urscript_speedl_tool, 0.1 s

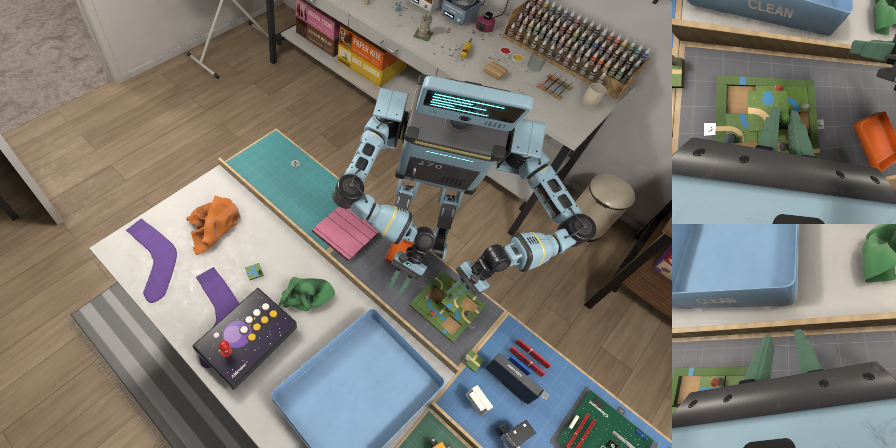R 299 1524 771, -39 74 -54, -81 0 58, 30. L 498 1516 749, -55 79 -26, -53 -10 84, 14. Base. Camera 1624, 5 83 56, 100 -5 0

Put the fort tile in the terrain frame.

speedl(in_tool([0.111, 0.202, 0.059, 0.23, 0.00, -0.25]), a=5) # right
rq_move(186) # right
speedl(in_tool([-0.051, 0.193, 0.046, -0.12, -0.09, -0.01]), a=5) # left
rq_move(255) # left
set_base([0.000, 0.000, 0.00])
